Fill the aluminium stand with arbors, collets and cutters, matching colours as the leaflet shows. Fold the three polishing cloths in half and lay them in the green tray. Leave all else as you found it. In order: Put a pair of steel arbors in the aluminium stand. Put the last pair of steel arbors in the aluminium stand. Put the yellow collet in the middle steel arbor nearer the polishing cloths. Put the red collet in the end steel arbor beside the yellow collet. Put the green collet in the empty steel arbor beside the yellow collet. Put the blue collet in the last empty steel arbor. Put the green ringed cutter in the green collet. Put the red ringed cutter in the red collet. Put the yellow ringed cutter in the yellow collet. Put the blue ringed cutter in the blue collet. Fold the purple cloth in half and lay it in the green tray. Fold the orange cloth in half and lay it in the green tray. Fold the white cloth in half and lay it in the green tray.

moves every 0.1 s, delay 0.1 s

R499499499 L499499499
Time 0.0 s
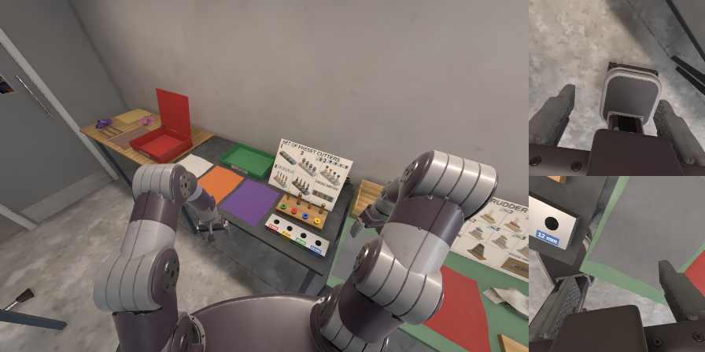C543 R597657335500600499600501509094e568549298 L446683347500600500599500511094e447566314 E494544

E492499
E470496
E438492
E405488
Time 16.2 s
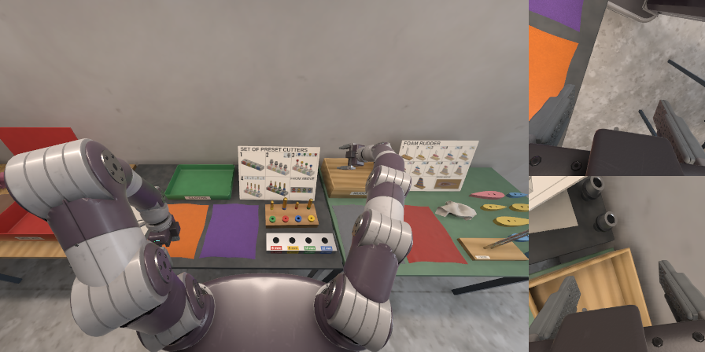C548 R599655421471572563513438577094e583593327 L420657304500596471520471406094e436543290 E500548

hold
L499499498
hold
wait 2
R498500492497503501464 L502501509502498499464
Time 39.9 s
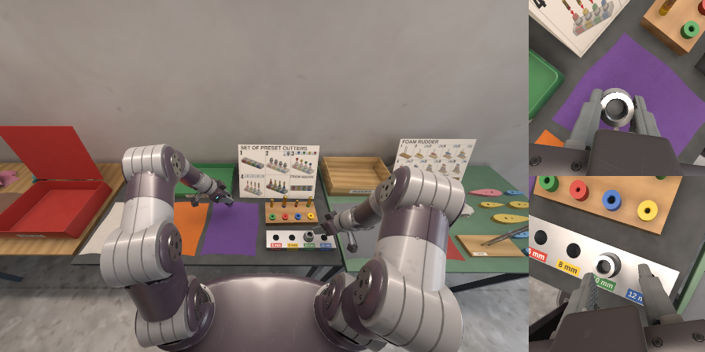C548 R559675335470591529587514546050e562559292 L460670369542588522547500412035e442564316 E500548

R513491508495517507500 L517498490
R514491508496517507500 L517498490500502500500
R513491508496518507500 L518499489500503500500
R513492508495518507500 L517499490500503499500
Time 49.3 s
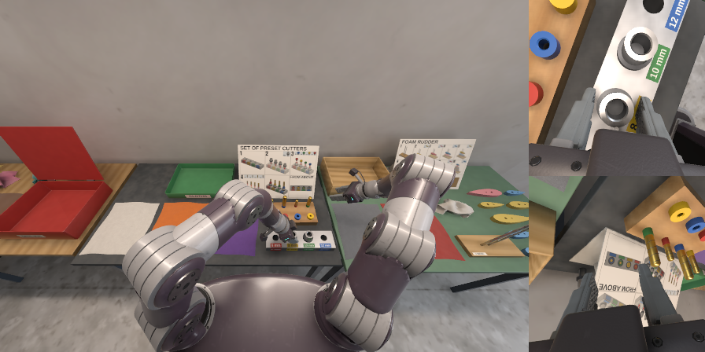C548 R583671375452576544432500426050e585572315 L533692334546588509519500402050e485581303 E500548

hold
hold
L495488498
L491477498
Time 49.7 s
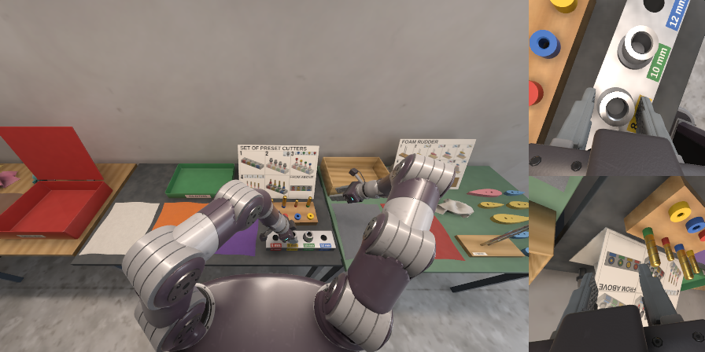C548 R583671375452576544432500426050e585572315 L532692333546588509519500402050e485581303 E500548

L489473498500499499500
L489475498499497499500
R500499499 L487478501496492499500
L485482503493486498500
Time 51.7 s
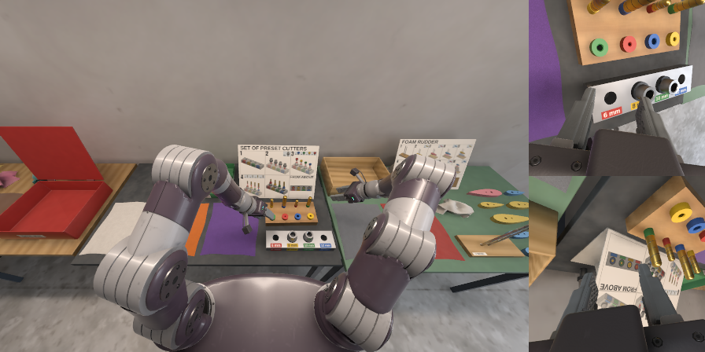C548 R584671375452576544432500426050e586573315 L501668345548586516587456477050e464557305 E500548

Re501501499 L484497507493484495500e491498509
L485498507493484495500
L484499508492483495500
R500499499 L484499508492483494500
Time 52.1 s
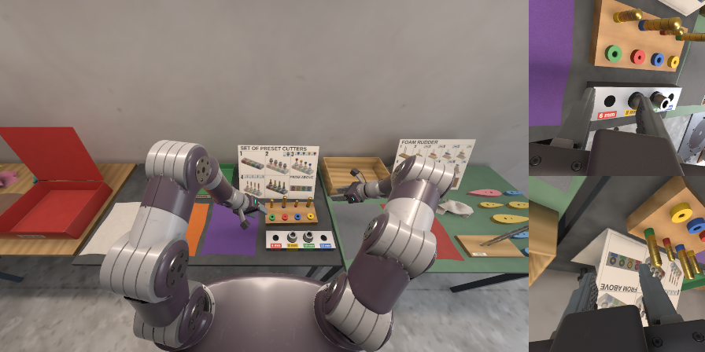C548 R584672375452576544432500426050e586573315 L495667348550585518586449504050e460556308 E500548

L484499508493484494500
L484499508493484494500
L484499508492484495500
L484499508492484495500
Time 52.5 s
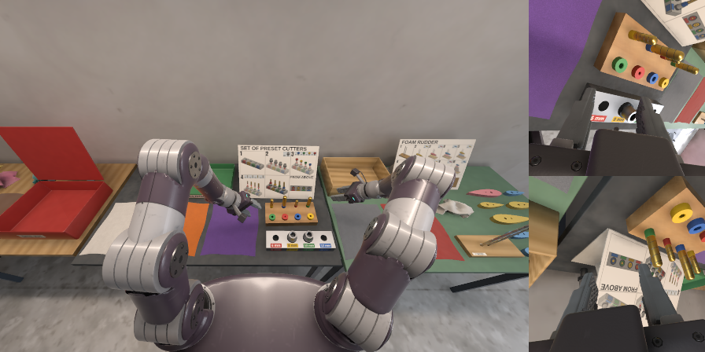C548 R585672375452576544432500426050e586573314 L488667352553583521577444530050e455557311 E500548

R500498499 L484499508492484495500
L484499508493483495500
L484499508493483495500
L484499508492484494500
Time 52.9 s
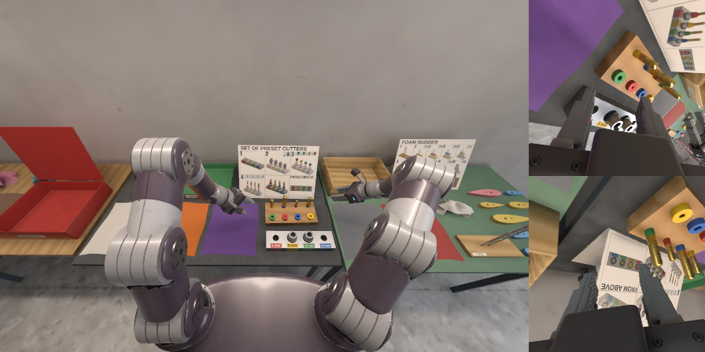C548 R585672375452576544432500426050e586573314 L482667356553581524562443555050e451558313 E500548

R500499499 L484499508492484494500
L484501508492484495500
L484500508493484494500
R500499499 L484501507492484494500
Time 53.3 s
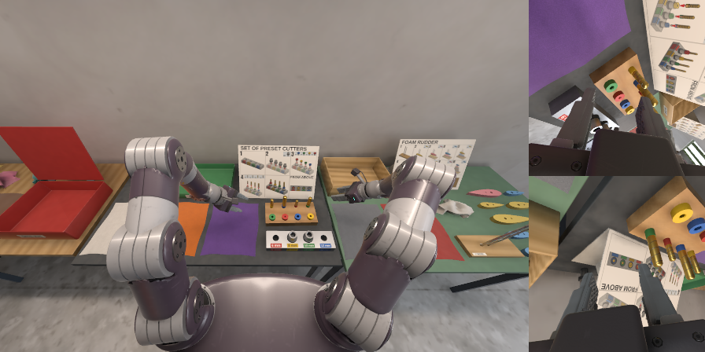C548 R585672375452576544432500426050e586573314 L475667360554580527542447574050e446559315 E500548

L484501507492485493500
L485501507492485493500
L484501508492485493500
R500499499 L484502507491485493500
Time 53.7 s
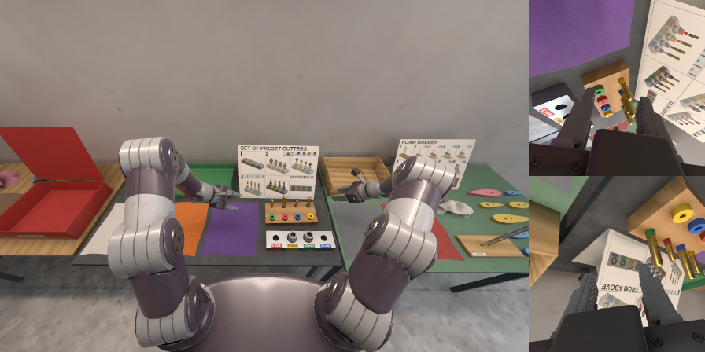C548 R585672375452576544432500426050e587574314 L469668364556578529518454587050e441561317 E500548

L485502506491485492500
L485501507492485493500
R500499499 L484502507492485493500
L484502507492485493500
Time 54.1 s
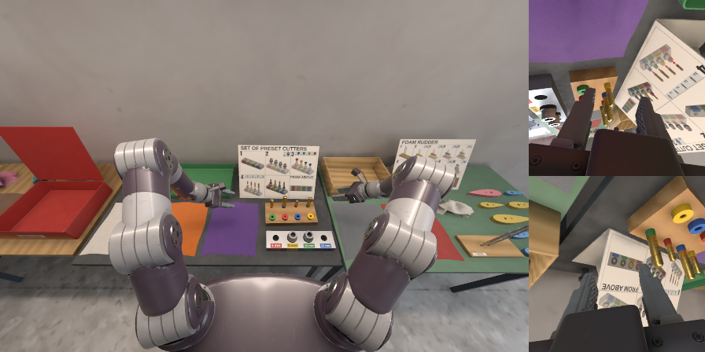C548 R585672375452576544432500426050e587574314 L462669367557576532493466594050e436564319 E500548

L485502507492485493500
L485502508491485492500
R500499499500501500500 L484502508492485492500
L484502507492485493500
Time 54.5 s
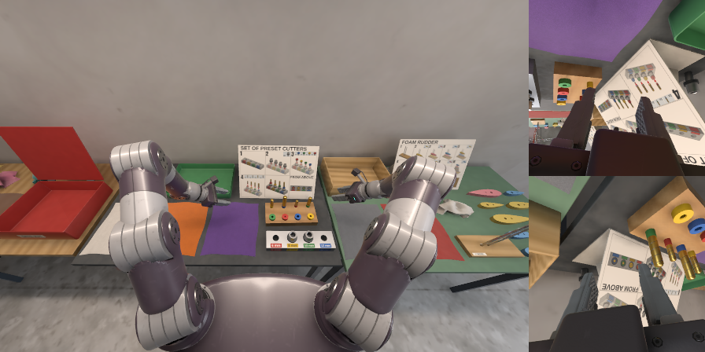C548 R586672375452576544432500426050e587574314 L456670371559573535469481593050e432566321 E500548

L485502507492485493500
R500499499 L486502506492485493500
L488501505493488495500
L492500503496493497500
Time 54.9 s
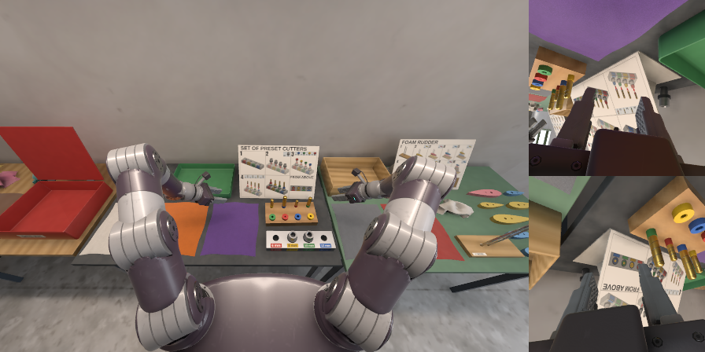C548 R586672375453576544432500427050e587574314 L450671374558572538448497585050e427569322 E500548

L496500501498496498500
hold
hold
hold
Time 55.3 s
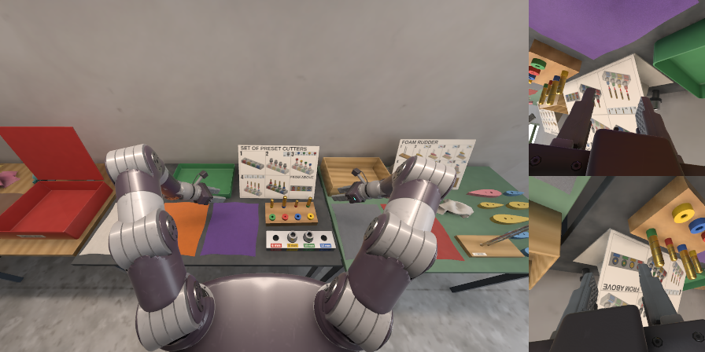C548 R586672375453576544432500427050e587574314 L448672375558572539443501582050e426570322 E500548

R500499499
L500499499
R501499499
hold
L500499499
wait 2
L500499499 B503500500
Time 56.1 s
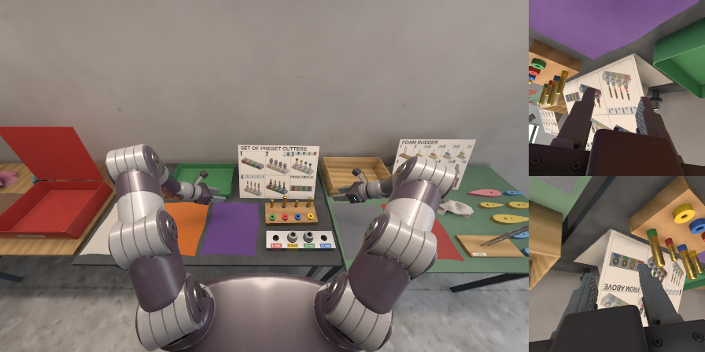C548 R586672375453576544432500427050e587574314 L449672375558572539443501582050e426570322 E500548

B510500500
B520500500
B531500500
B541499500
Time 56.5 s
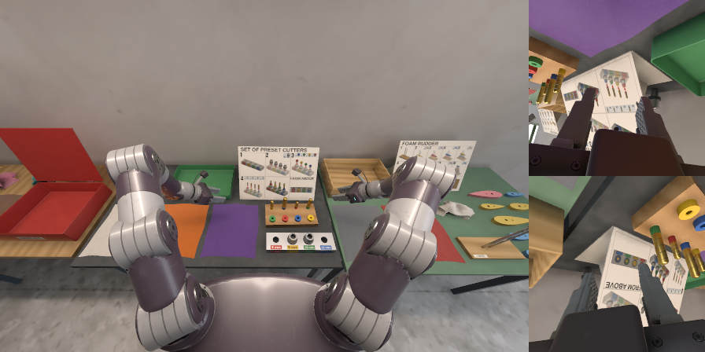C548 R586671376453576544432500427050e587574316 L449671376558571540443500582050e426570324 E500548

B549499501
B555499501
B559499500
B561499500
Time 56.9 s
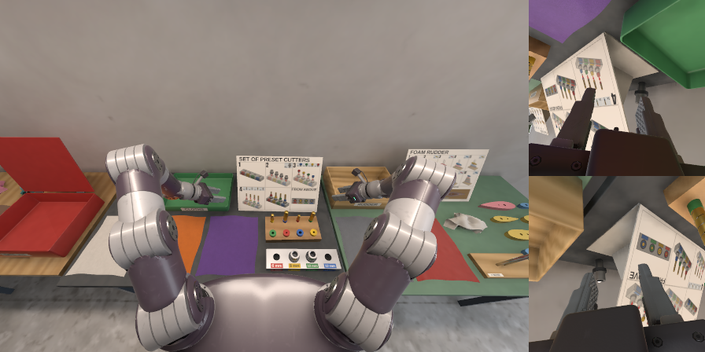C548 R586672375453576544432500427050e587574315 L449671375558572539443501582050e426570322 E500548

B560500501
B558500501
B553499500
B546499500
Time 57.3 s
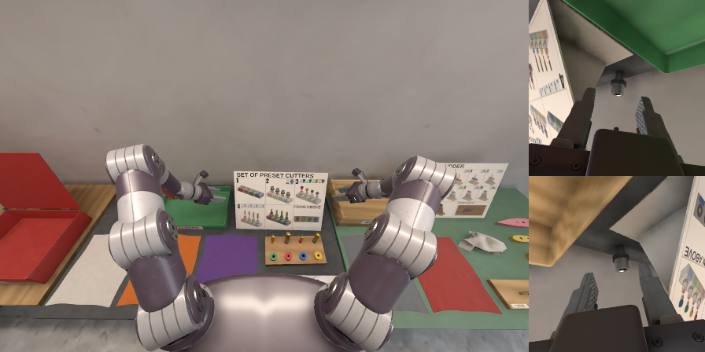C548 R586672375453576544432500427050e587574313 L449672375558572539443501582050e426570321 E500548

B537499500
B527500500
B516500500
hold
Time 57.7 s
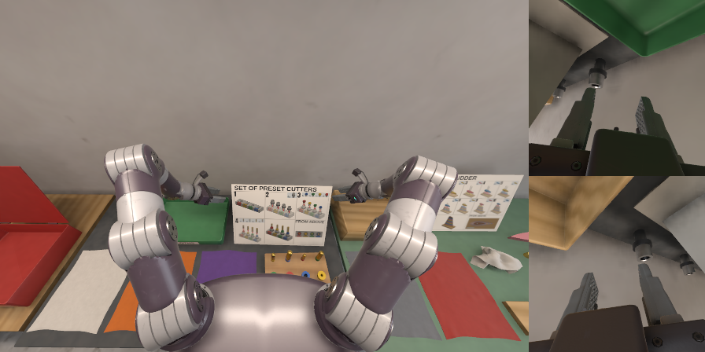C548 R586672374453576544432500427050e587573312 L449672374558572539443501582050e426570320 E500548

hold
hold
hold
hold
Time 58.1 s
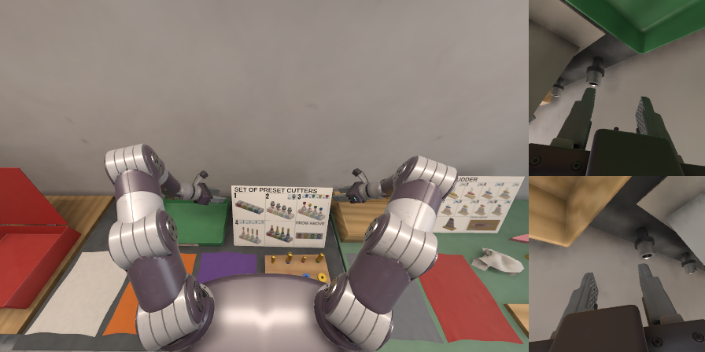C548 R586671375453576544432500427050e587573314 L449671375558571539443500582050e426570322 E500548

hold
hold
hold
hold
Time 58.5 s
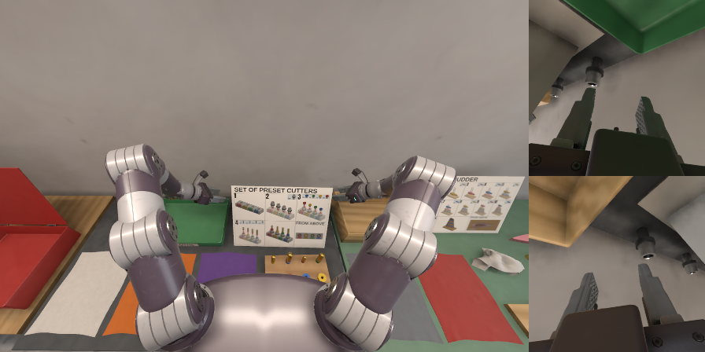C548 R586672375453576544432500427050e587574314 L449672375558572539443501582050e426570322 E500548

hold
R496502501500499500500 L504502501500501500500
R492505502501498501500 L510505504501503499500
R488508503501496502500 L514507506501504498500
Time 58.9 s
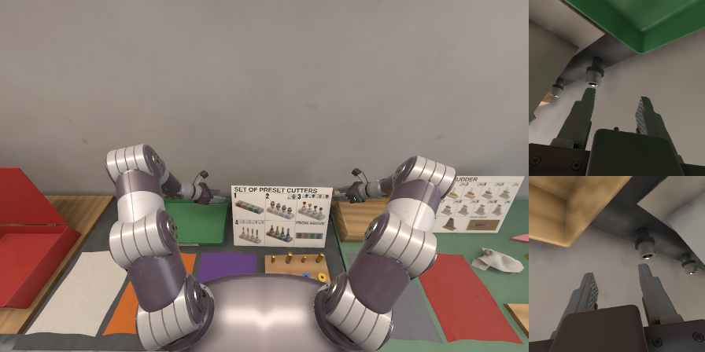C548 R586672375453576544432500426050e587574315 L449672375558572539444501583050e427570322 E500548

R486509504502495502500 L517508507501505498500
R485509505502495502500 L518509507501505499500
R485509504502496502500 L518509506502505499500
R485510504502496502500 L518509506502505498500
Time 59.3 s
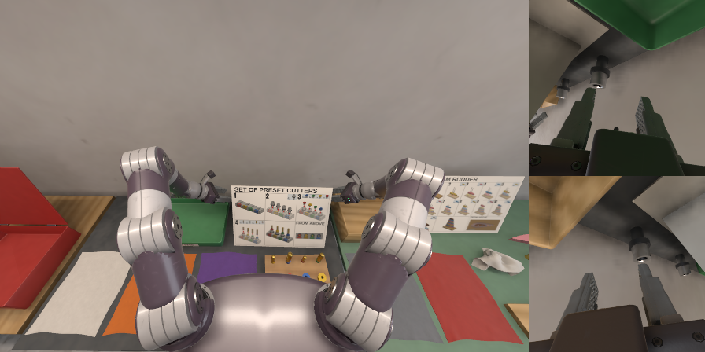C548 R580676377448574542437500422050e586579318 L456676378562570535450501587050e430575326 E500548

R484510504502496502500 L518510506502505498500
R484509504501496502500 L519509506501504498500
R484508504502495502500 L519508506501504498500
R484507503502496502500 L520506505501503498500
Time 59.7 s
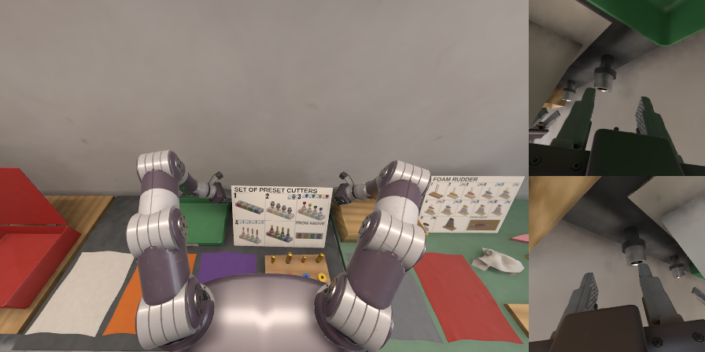C548 R574681379443572540442499419050e585584321 L464680381566568532456500590050e433581330 E500548

R483506502501497501500 L520506504502503498500
R482506501501496501500 L521505503
R482506501502496502500 L520505502501502498500
R482505501501497502500 L521505502501503498500
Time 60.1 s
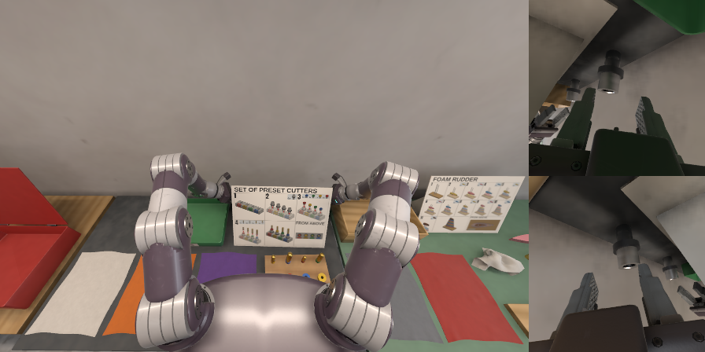C548 R566684381439570538447500415050e582587324 L473683384569565530460500592050e438586333 E500548

R482504501501497502500 L520505503501502498500
R486503501 L516503502501501498500
R490502500501498501500 L510502500501501499500
L504500500
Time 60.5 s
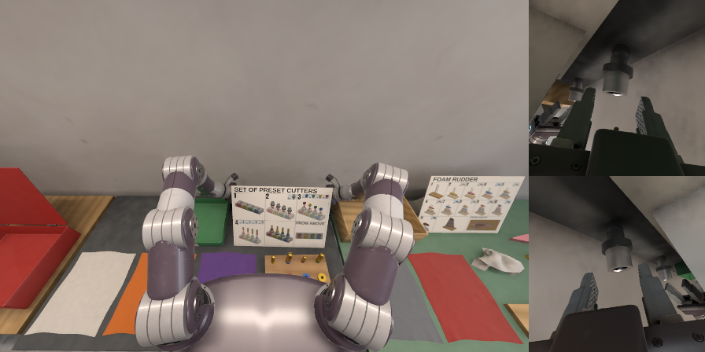C548 R559687382436567536451500413050e579590326 L482686385572563528463500593050e443589335 E500548

R498499499
hold
L500499499
hold
R498500500 L501501500
R497502501 L503502500
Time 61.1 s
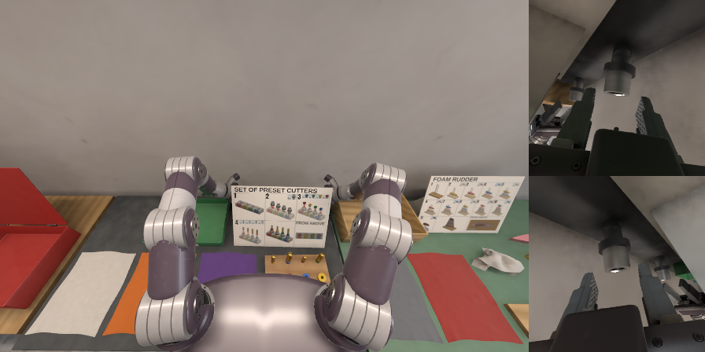C548 R558687382435567536452500412050e579590327 L483686385572563528464500593050e444590335 E500548

R496503501 L504503501
R496503501 L504503501
R495502501 L504502500
R495502501 L504502500
